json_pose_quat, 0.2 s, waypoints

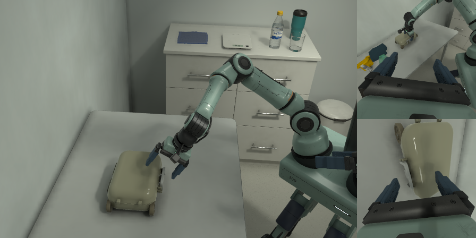R 457 -381 861, 36 -36 -86, 61 -61 51, 94. L 277 90 1117, 17 -88 -45, -94 0 -35, 94. Camera 1050 376 1730, -54 -62 -57, -76 65 2
{"right": {"position": [0.457, -0.381, 0.861], "rotation": [0.243, 0.891, 0.370, 0.102], "gripper": 0.094}, "left": {"position": [0.277, 0.090, 1.117], "rotation": [0.247, 0.536, -0.663, 0.461], "gripper": 0.094}}

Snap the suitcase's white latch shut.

{"right": {"position": [0.432, -0.356, 0.906], "rotation": [0.283, 0.879, 0.365, 0.117]}, "left": {"position": [0.276, 0.091, 1.117]}}
